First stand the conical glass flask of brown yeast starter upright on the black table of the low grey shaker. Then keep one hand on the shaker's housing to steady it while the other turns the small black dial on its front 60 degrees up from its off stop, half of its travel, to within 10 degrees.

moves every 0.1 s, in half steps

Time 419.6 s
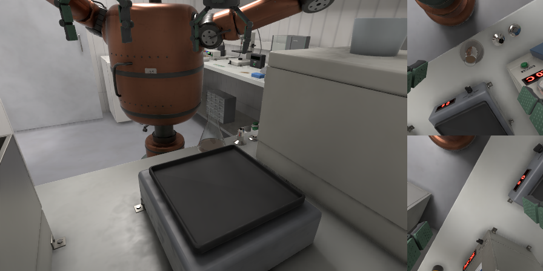C527 R441512396500600500596500471138e371463444 L515521434500600500596500471138e593477465

L500500500500500500490
L498508500
L496524497500500500470
L493548493
L492572489500500500460
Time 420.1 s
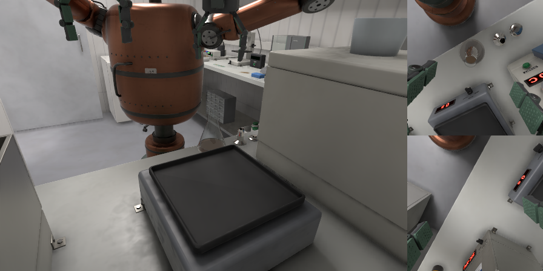C527 R441512396500600500596500471138e371463444 L514526433500600500596500471113e593477465

L488592486500500500466
L486606484500500500460
L486610484500500500466
R498498502 L488610486
L490596488
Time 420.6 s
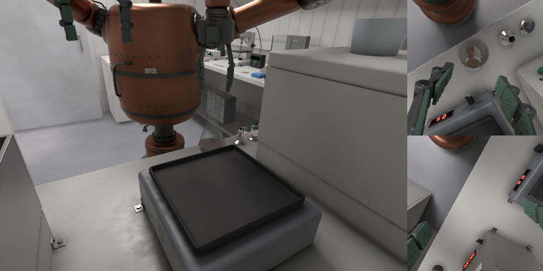C527 R441512396500600500596500471138e371463444 L512547429501600501596499471067e591476463

L493578493
L495552495
hold
hold
hold
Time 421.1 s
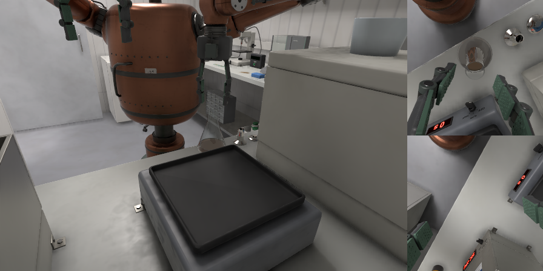C527 R441512396500600500596500471138e371463444 L511555429500600500596500471065e589473461

hold
L500504500500500500497
L500518502
L500538502500500500489
L500556502
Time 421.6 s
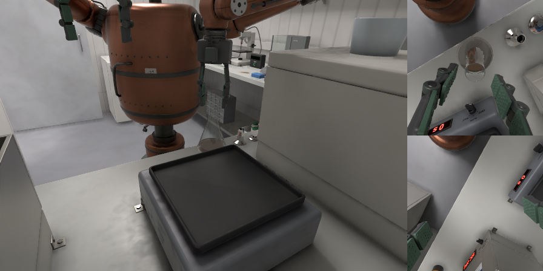C527 R441512396500600500596500471138e371463444 L511559429500600500596500471055e589473461

L500566502500500500491
L500560500
L500548502
L498528502
L498514502
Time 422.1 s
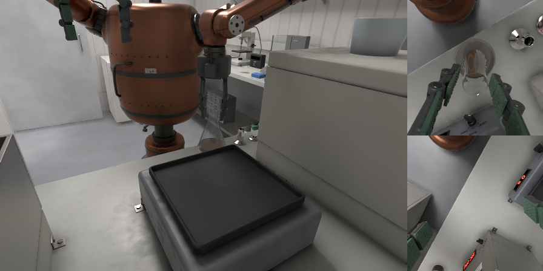C527 R440512396500600500596500471138e371463444 L511569429501600501596500471050e586470458

hold
L500502502500500502460
L500500502500500502460
L500500500500500500460
L500498500500500500460
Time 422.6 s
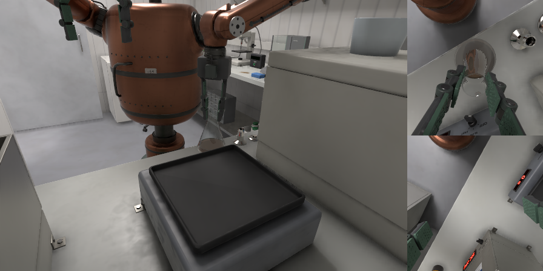C527 R441512396500600500596500471138e371463444 L511569429500600500596500471035e586470458

L500498500500500500465
hold
hold
hold
hold
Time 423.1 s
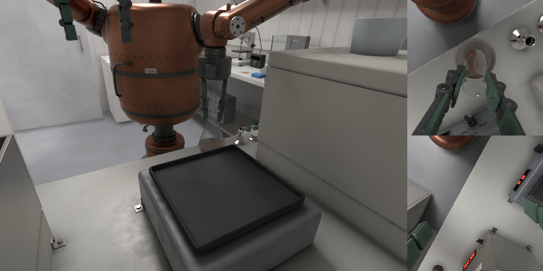C527 R441512396500600500596500471138e371463444 L511569429500600500596500471034e586470458

hold
hold
hold
L498498502
hold
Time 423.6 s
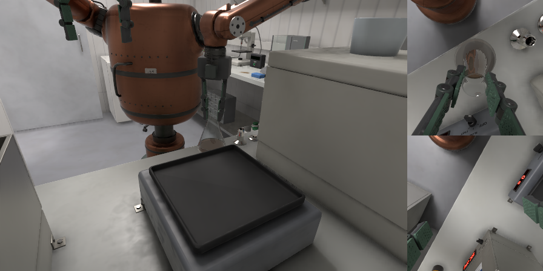C527 R441512396500600500596500471138e371463444 L511569429500600500596500471034e586470458

hold
hold
L500478500
L500458500
R500500502 L498442500
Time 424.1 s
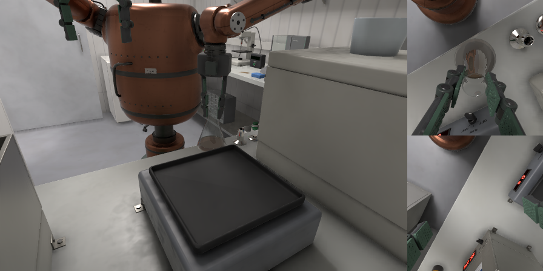C527 R441512396500600500596500471138e371463444 L511566429500600500596500471034e587471459

L498438502
L498452502
hold
L500488500
hold
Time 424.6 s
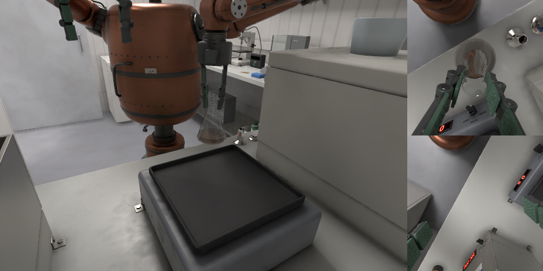C527 R441512396500600500596500471138e371463444 L511559429500600500596500471034e589473461

hold
hold
hold
hold
hold
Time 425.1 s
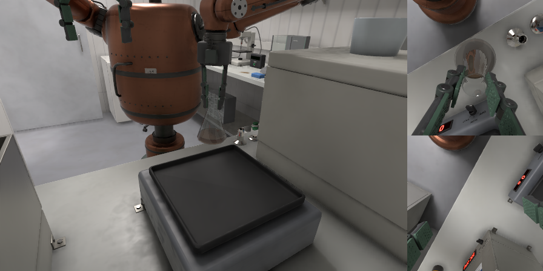C527 R441512396500600500596500471138e371463444 L511559429500600500596500471034e589473461

hold
R511516506493492505491 L500478500
R525536510486486510479 L499454496
R540556517477476515500 L499420484
R549570520473472518470 L501398470500496500500
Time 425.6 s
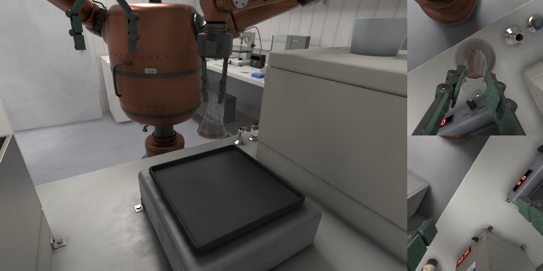C527 R445517397495600492598503479122e372463444 L511551427500600500596500471034e590474462

R555576523469468519500 L501392441498488500500
R555580523466466521474 L500402415498476500500e471460481
R557580523466466521500 L500424389498468500500e454444470
R557580523466466521479 L500450372500464500500e444438460
R559580524468466521500 L502472363498462500500e434438455
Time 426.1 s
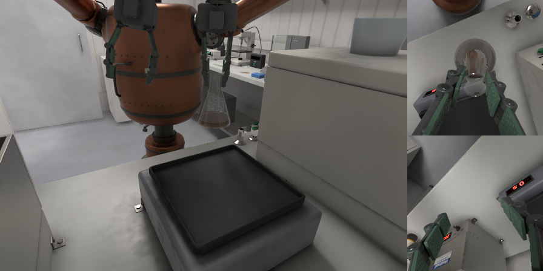C527 R456533401484593468599516499085e381462443 L511535408500600501599501489034e583465458

R557580523468466521478 L503486357498462500500e427444448
R557580523468466521500 L503494357496462499500e422452443
R557580523468466521481 L501498354496462499500e419462436
R559578524466466521500 L501500354496462499500
R559578524466466521478 L504500353496462497500
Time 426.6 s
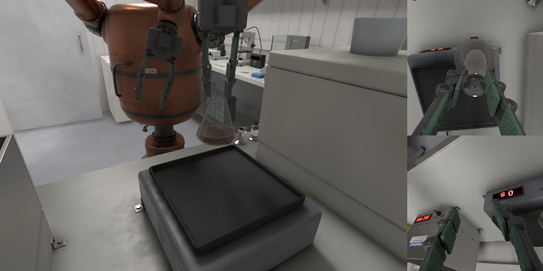C527 R467550405481581445593533516051e398463442 L511534380499600501599500515034e568456447

R559578522466466521500 L503500355496462497500
R560578520469466519481 L503502357496464497500
R558572516470468520500 L501510370496468499500
R555566513473470518500 L500520387496476499500e441544430
R553562509473472516500 L501530409496482499500e470570434
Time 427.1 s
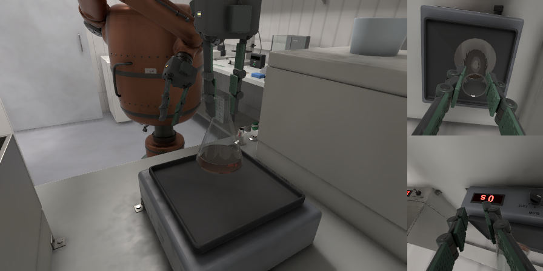C527 R479564408485565425582550526028e420468444 L510536354500600501593500536034e550457432

R558564505473470518500 L503540434e492576448
R564568502470468520500 L505544458e504564464
R571570499468468521500 L506538479e507540483
R571566497469468519500 L503526494e505520493
R565560496471470518500 L500514500e504506501
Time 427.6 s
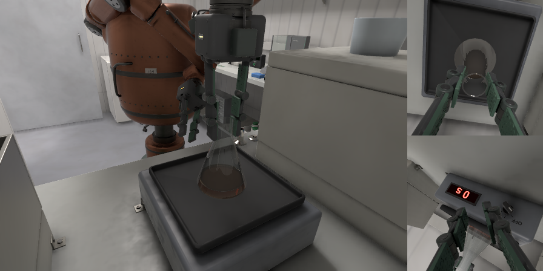C527 R492578407494547412568566530028e441478450 L511544347500600500592500539034e549468425

R558552493475472516500e557576521
R554548491477474517500e505608483
R553546486477474515500e461644455
R545538487480480511500e451640455
R528524492e462600472
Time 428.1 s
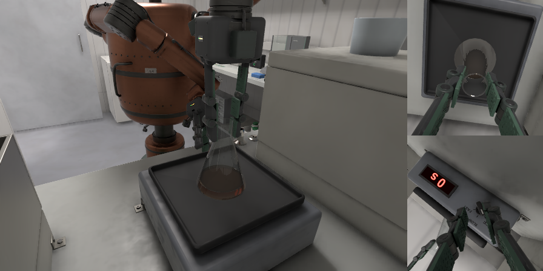C527 R503587405505533406556578530028e443500448 L511544347500600500592500539034e549468425

R512510498493494503500e480554487 L500500502
Re491520494
hold
hold
hold
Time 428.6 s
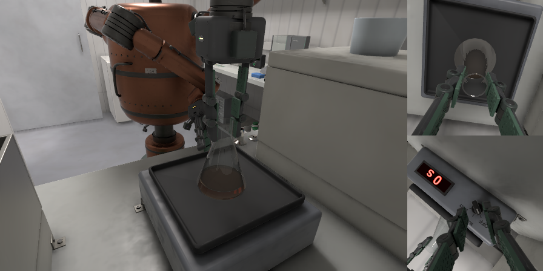C527 R504588405506531405554579529028e440506447 L511544347500600500592500539034e549468425

hold
hold
R498500502
hold
R498498502
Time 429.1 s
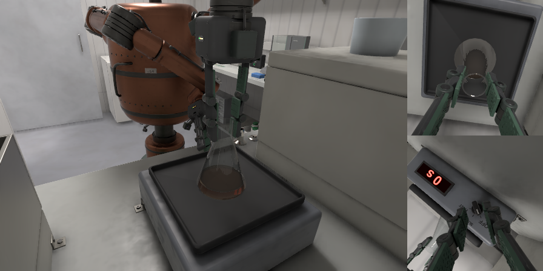C527 R504588405506531405554579529028e440506446 L511544347500600500592500539034e549468425

hold
hold
L500502502500500500525
hold
hold
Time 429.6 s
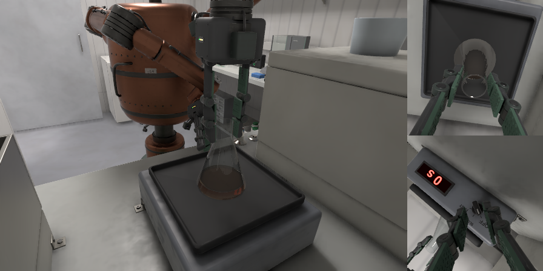C527 R504588405506531405554579530028e440506446 L511544347500600500592500539046e549468425

hold
hold
hold
L495498505
L487496520e500482510
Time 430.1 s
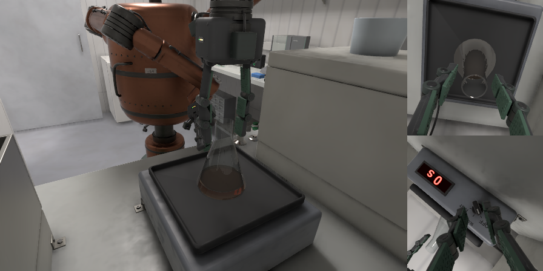C527 R504588405506531405554579529028e440506446 L511544347500600500592500539060e549468425

L476492545e509470520
L466488573
L464490597500498500493
L471504615498498498500
L489522620496496497476
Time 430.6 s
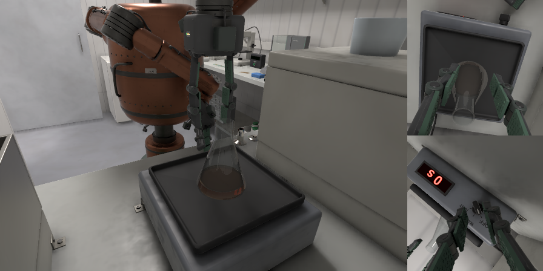C527 R504588405506531405554579529028e440506446 L505544363501600499592500540050e555461432

L511544617491494494500
R500502498497500504500e498512500 L531560610489492494472
R501504492497502508500e490530496 L543570606487492494500e581520560
R502508486494502513500e485552493 L547578597487492494471e572522554
R504510478493504517500e477572494 L544586588485492492500e557520548
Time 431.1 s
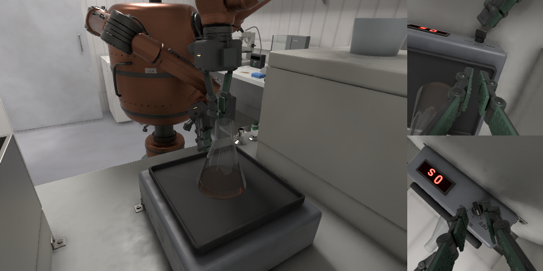C527 R504589403504530405551582528028e439510446 L513556384505599489590500545006e570462444

R502510476493504519496e476576496 L537590571487492494500e538516530
R500510474493504515500e480562499 L529592547e517514509
R498508475494502511496e486542500 L520582526
R500508478 L513566510
R499506482 L508548501500500498500e483498483
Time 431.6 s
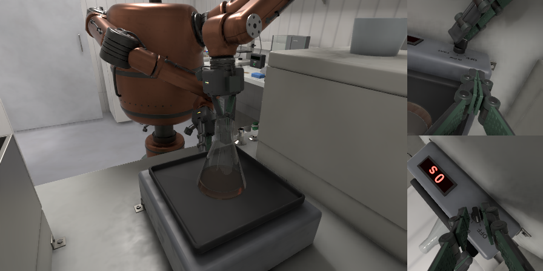C527 R504590398499527404544587524023e436521445 L518573391508599485588500547000e574465446

R501504484500500500500 L502532498e482494485
R498502488 L500520498
hold
L500508498
hold
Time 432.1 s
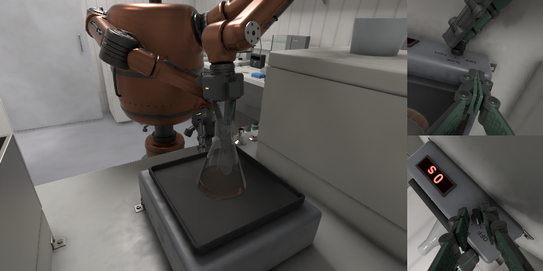C527 R504591397499527404544587524023e435521445 L518575391508598485588500547000e572464444

R500500498500500500477
hold
hold
R500500500
hold
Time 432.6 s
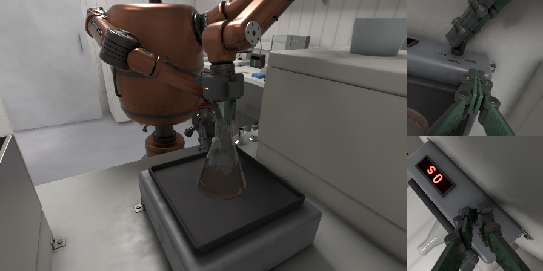C527 R504591397499527404544587524010e435521445 L518575391508599485588500547000e572464444

hold
hold
hold
hold
hold
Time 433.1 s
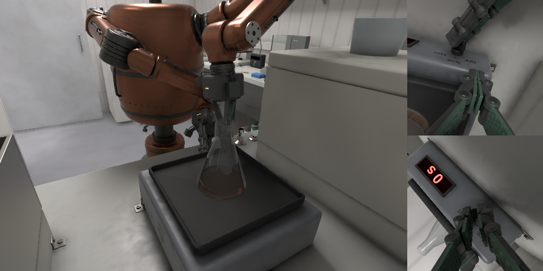C527 R504591397499527404544587524010e435521445 L518575391508599485588500547000e572464444

R498498500506500489500e497486495
R498498500511500480500e488472488
R498498500518500466500e483456483
R498498500521500461500
R498498500523500457500
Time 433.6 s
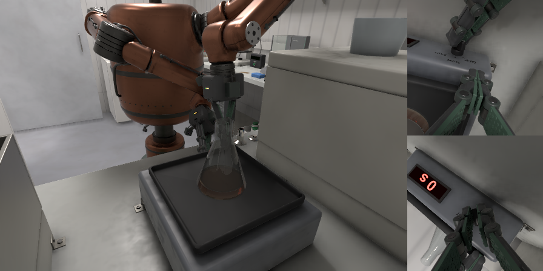C527 R504591397505535406558575531010e433516443 L518575391508599485588500547000e572464444

R498498500524500455500
R498498500526500454500e440486472
R498498500526500454500e445472475
R498498500525500456500
R498498500524500455500
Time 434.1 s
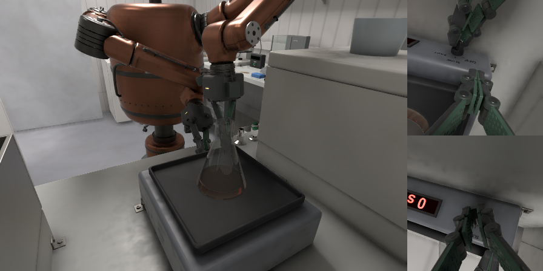C527 R504591396518547414577548542010e421513438 L518575391508599485588500547000e572464444

R498498500524502455500
R498498500526502454500
R498498500526502454500
R498498500525502456500
R498498500523502459500
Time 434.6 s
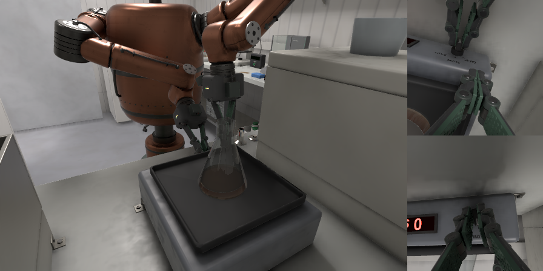C527 R504591396534553422587514547010e406515435 L518575391508599485588500547000e572464444

R498498500520502465500
R498498500514502476500
hold
hold
hold
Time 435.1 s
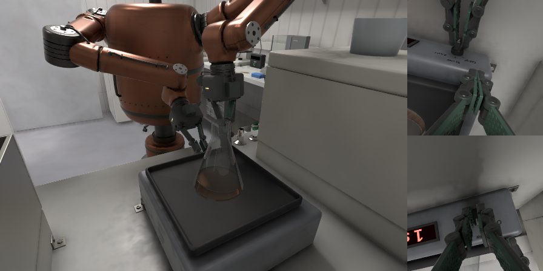C527 R504591396541553426588499548010e398519434 L518575391508599485588500547000e572464444

hold
R498498500500500500514
hold
hold
hold
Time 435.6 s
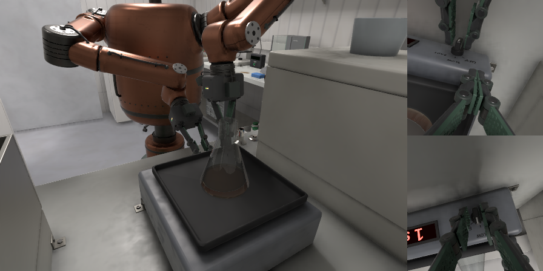C527 R504590396541553426588499548024e398518434 L518575391508599485588500547000e572464444

R500502498500502500505
R495496507 L498498500
R485486520500500500516 L497482504500500500519
R466472533 L495452507
R444458544500500500521 L492420511500500500540
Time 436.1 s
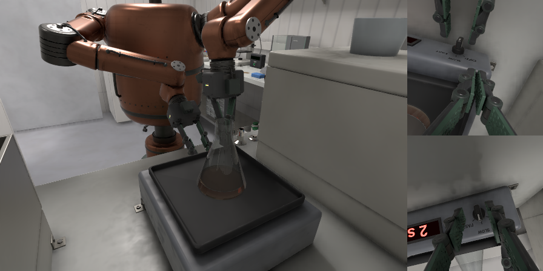C527 R501588399540553426588499547041e396517434 L518572391508599485588500547007e573464445

R434456544 L492396515
R434462534 L492388515500500500539
R450474518 L492396513500500500500
R470486507 L494414511
L494440509
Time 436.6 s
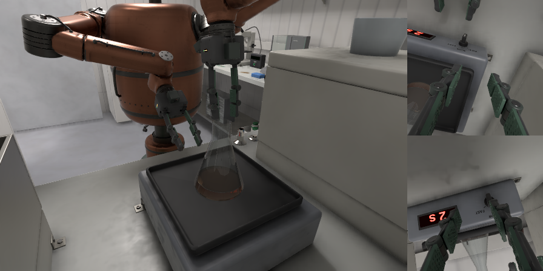C527 R491582405541553426588499547050e387512433 L516552394508599485588500547050e579463453

hold
L500486502
hold
hold
hold
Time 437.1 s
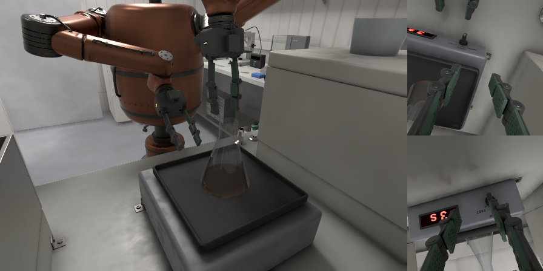C527 R491582405540553425588499547050e386511433 L516549394508599485588500547050e579463454

hold
hold
hold
hold
hold
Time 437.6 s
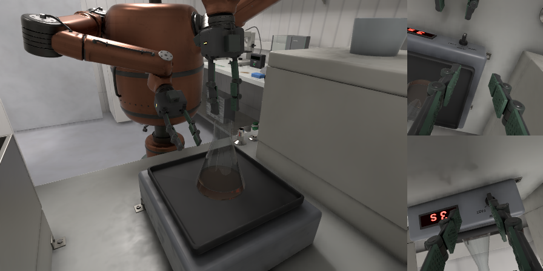C527 R491582405540553425588499547050e386511433 L516549394508599485588500547050e579463454

hold
hold
hold
hold
hold
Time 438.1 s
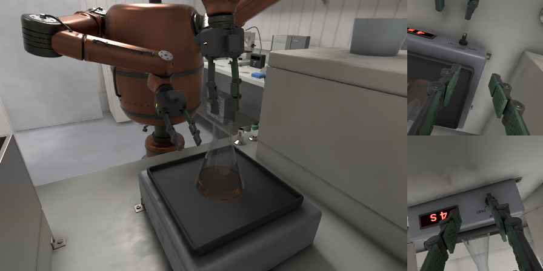C527 R491582405540553425588499547050e386511433 L516549394508599485588500547050e579463454

hold
hold
hold
hold
hold
